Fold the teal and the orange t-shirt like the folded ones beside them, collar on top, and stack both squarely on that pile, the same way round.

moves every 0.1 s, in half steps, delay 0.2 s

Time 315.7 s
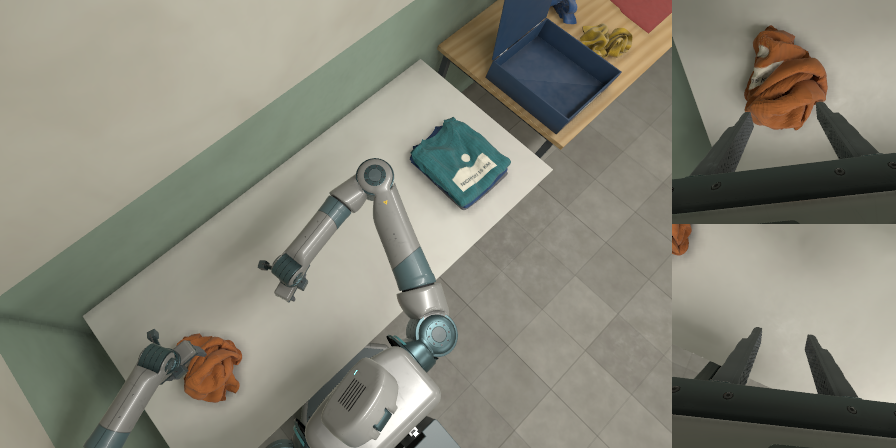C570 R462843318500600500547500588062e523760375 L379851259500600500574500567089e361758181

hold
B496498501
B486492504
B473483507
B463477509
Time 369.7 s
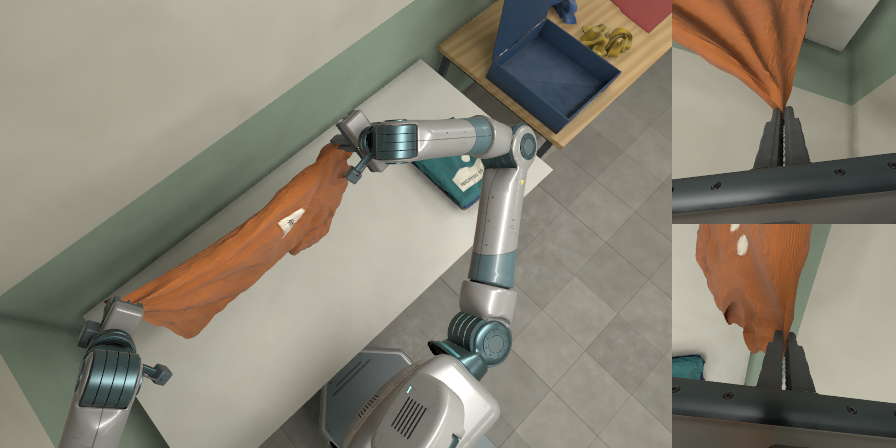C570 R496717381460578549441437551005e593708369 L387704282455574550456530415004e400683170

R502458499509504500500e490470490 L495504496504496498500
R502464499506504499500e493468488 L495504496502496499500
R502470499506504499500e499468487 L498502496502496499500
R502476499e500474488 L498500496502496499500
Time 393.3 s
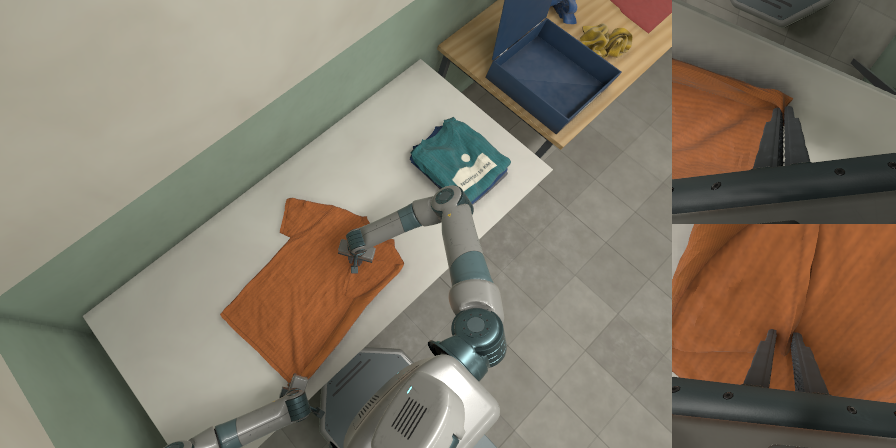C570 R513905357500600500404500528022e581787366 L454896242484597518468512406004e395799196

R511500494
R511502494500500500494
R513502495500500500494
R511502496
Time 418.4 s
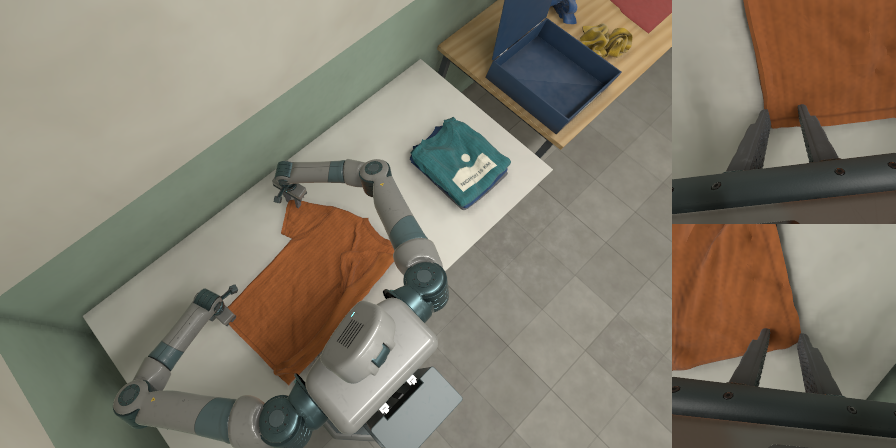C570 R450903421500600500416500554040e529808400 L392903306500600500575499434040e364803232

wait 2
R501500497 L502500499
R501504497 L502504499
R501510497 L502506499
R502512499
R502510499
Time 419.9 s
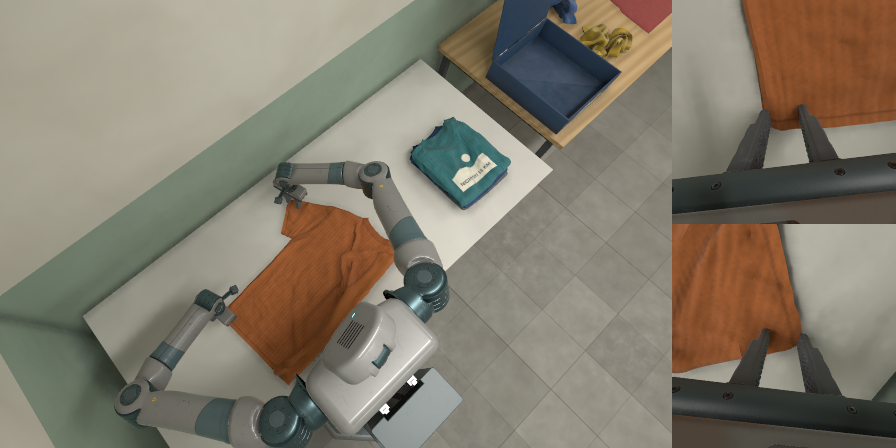C570 R450905421500600500416500554040e528809399 L392905306500600500575500434040e364804232

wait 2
L502500499
L502502499
R502502499
L502502499
hold
R504504498500500500492 L502502499500500500493
R505504497 L504502498
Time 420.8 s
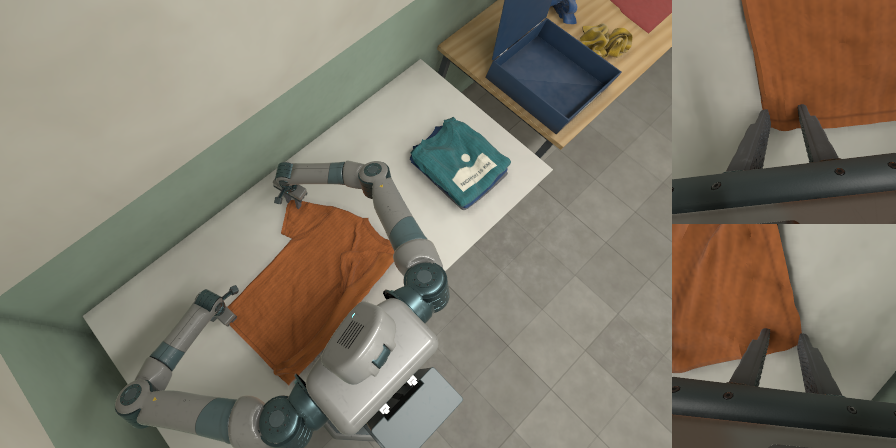C570 R450905421500600500416500554040e528809399 L392905306500600500575500434040e364804232

R507502496500500500496 L504502495500500500494
R509504495 L508502493
R511504494500500500494 L508502493500500500495
R511504494 L510502492
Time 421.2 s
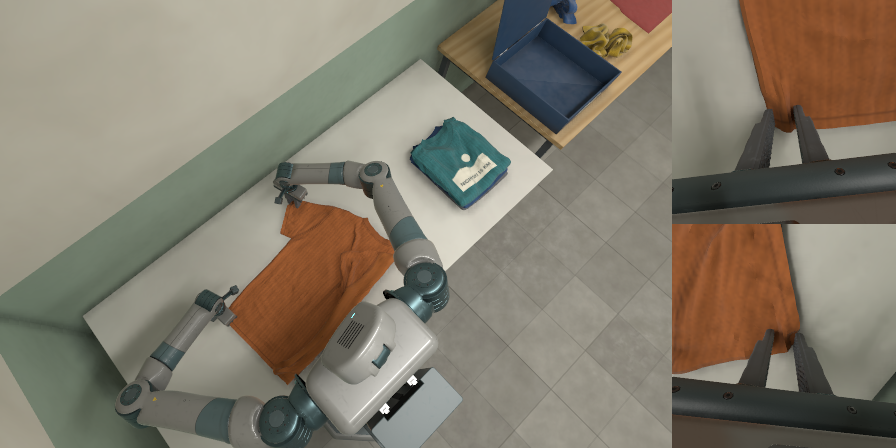C570 R451905420500600500416500554028e528809399 L392905305500600500575500434028e364804232

R510504492500500500495 L509502491500500500495
R510504492 L509504491
R510504492500500500495 L507504492500500500494
R512504493 L507502492
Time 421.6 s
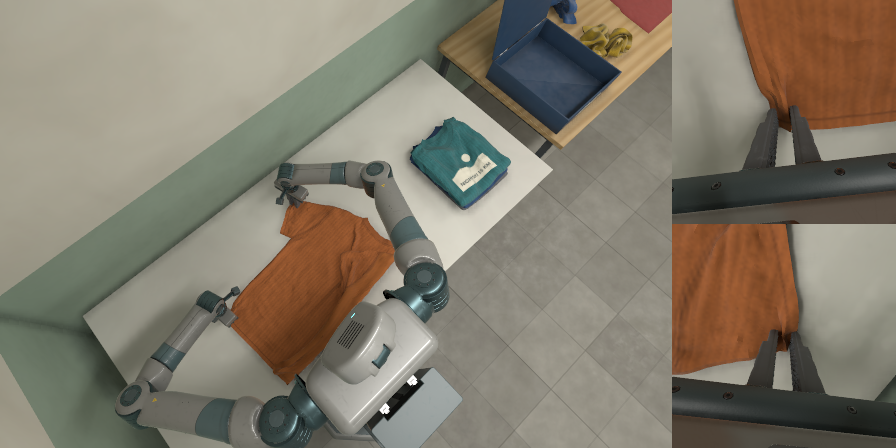C570 R452905420500600500416500554018e530809400 L393905305500600500575500434018e364805232

R512504493500500500493 L507502492500500500494
R514504492500500500494 L509502491500500500494
R511504491500500500495 L510504490
R511504494
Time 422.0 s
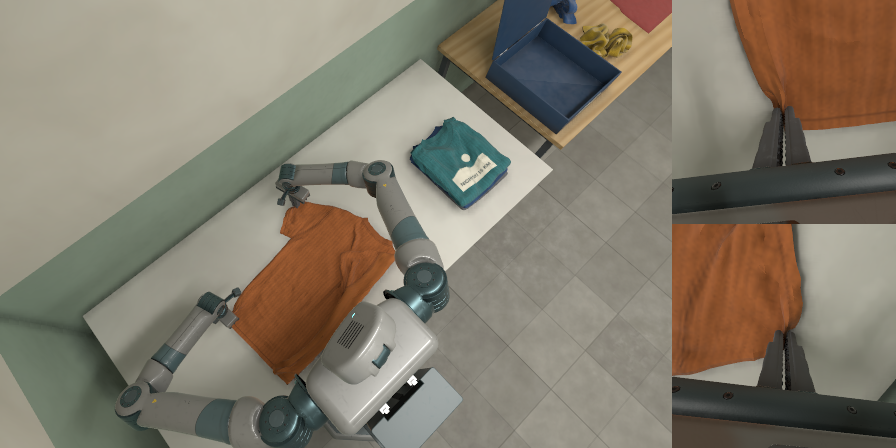C570 R453905419500600500416500554004e531809400 L394905304500600500575500434005e364805231

L506502494
hold
hold
hold
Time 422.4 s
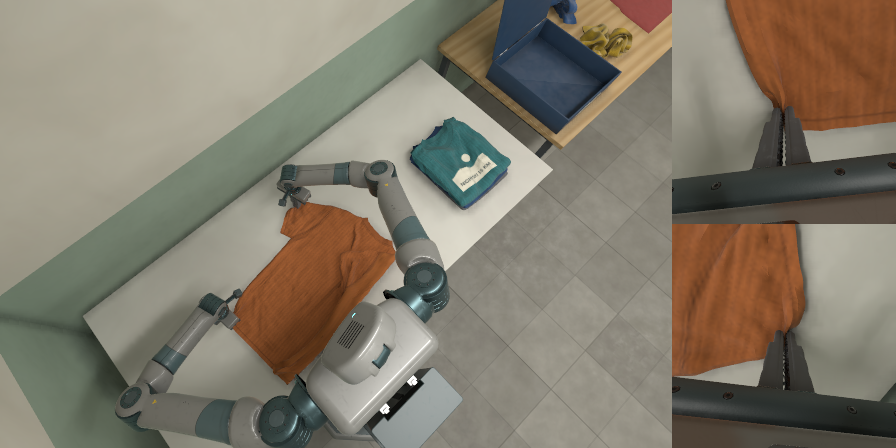C570 R454905418499600500416499554003e533809400 L395905303500600500575500434005e364805230

R503502501
R499500503 L502500499
R496498509 L500498500
R492496514 L498494501
R489494517 L498492501
R489492517 L498490501
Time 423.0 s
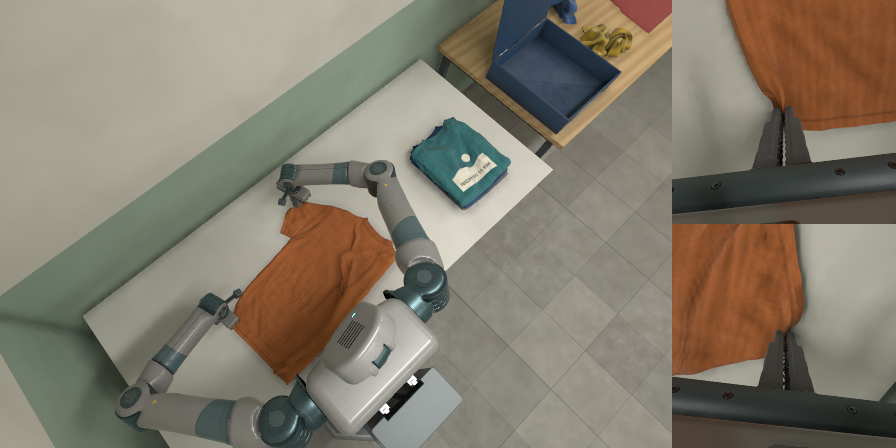C570 R453905419500600500416500554003e532809400 L395905303500600500575500434005e364805231

R490492515 L498492501
R492492511 L498492501
hold
R499496503
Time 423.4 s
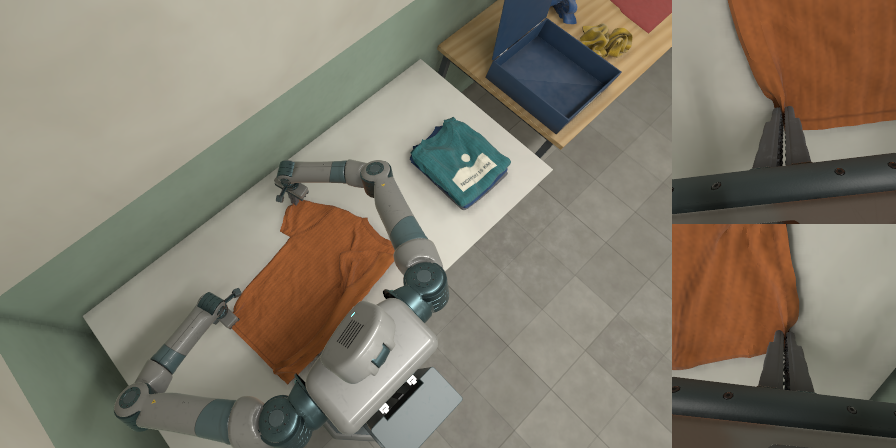C570 R451904422500600500416500554003e530809400 L395904303500600500575500434005e364804230

hold
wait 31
R497496504
R496494509
R492494514
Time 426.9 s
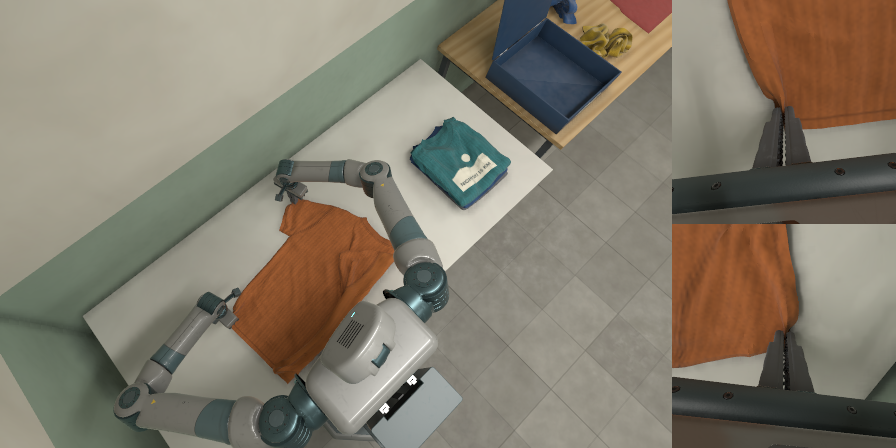C570 R451904423500600500416500554003e529809400 L394904303500600500575500434005e364804230

R493494516
hold
hold
hold
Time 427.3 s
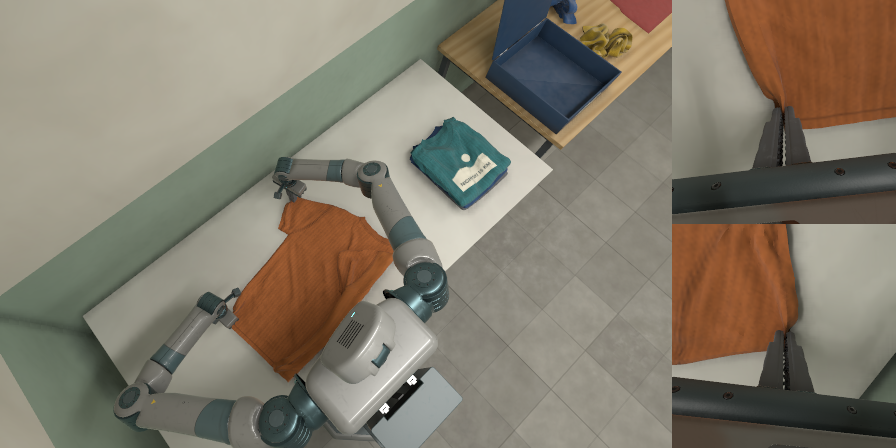C570 R450903425500600500416500554003e527809399 L394904303500600500575500434005e364804230

hold
R502496499
R502494499 L502498499
R502492499
R502486499 L502494499
R504480498 L504492498501500502500
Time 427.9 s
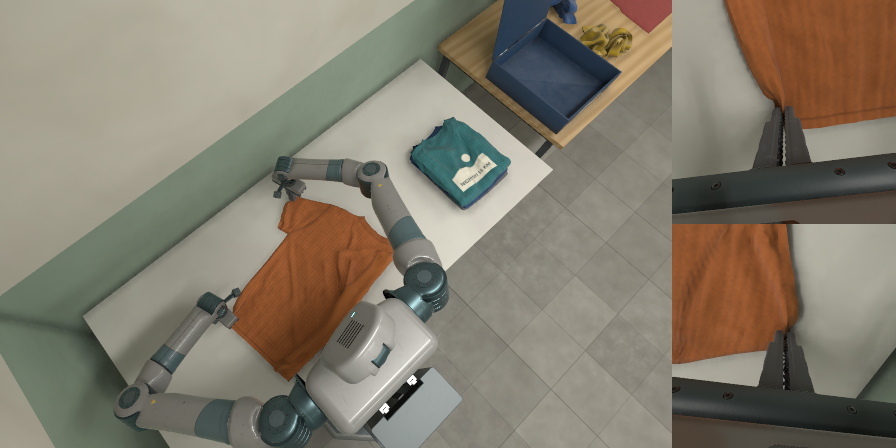C570 R449903425500600500416500554003e526808399 L394904303500600500575500434005e364804230

R504474495500502500500 L504488498
R506468494 L504488498
R510460492 L504484498501500502500
R513454491 L504482495
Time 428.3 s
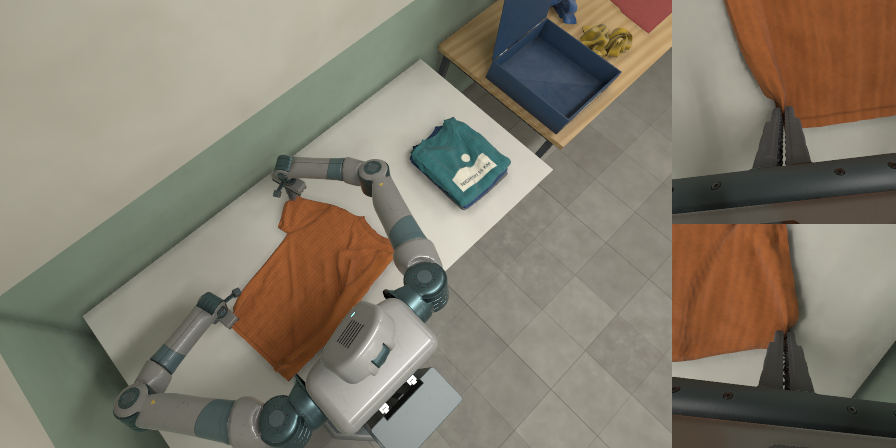C570 R450900425500600500416500554003e527807400 L395903303500600500575501434005e364804230

R517448486499502498500 L506480494502498504500
R522442481 L508478493
R528438476 L510478492505500504500
R534436470499502498500e539466517 L510476490505500504500
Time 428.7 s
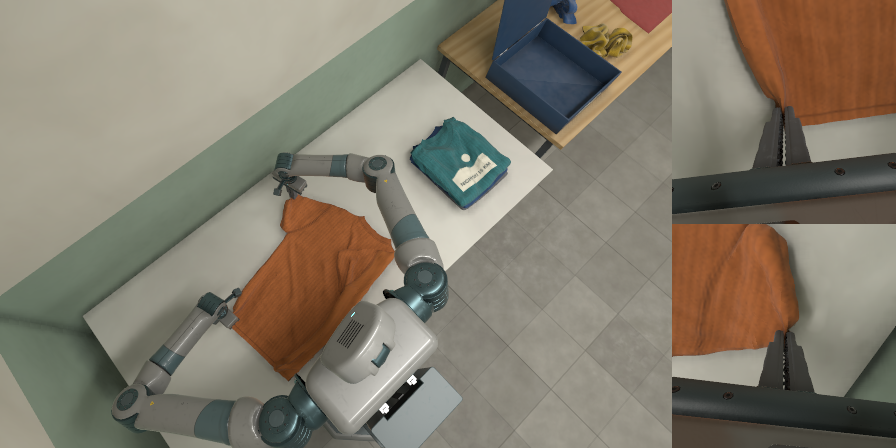C570 R451894424500600500416500555003e531804402 L395900303499600501576502434005e364803230

R543438462496502497500 L512476489506500506500
R549440457496502497500 L515478485506500506500
R554442452496502497500 L517480486507500508500
R559446449496502497500 L518480483507500508500
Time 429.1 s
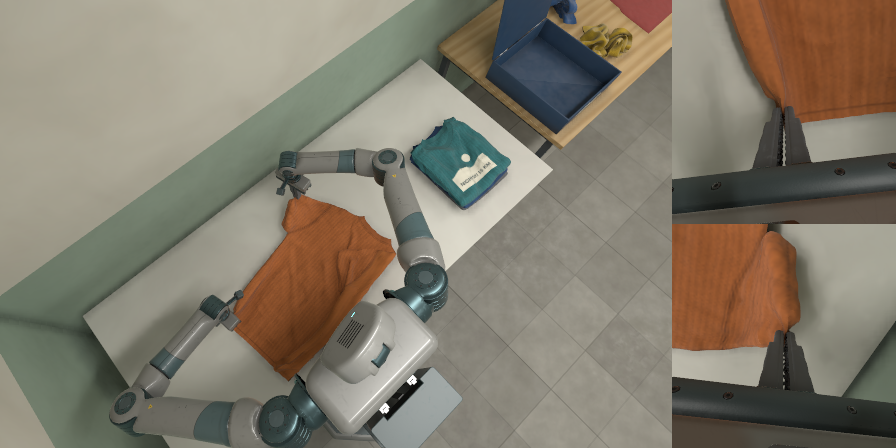C570 R457883419501600500417501556003e538799405 L397897301496600504576506435005e363802227

R561450446496504497500 L518482483507500508500
R567454443495504496500 L519482480508500510500
R569458439 L521486479508500510500
R573464437497504495500e555480504 L523488480508500510500
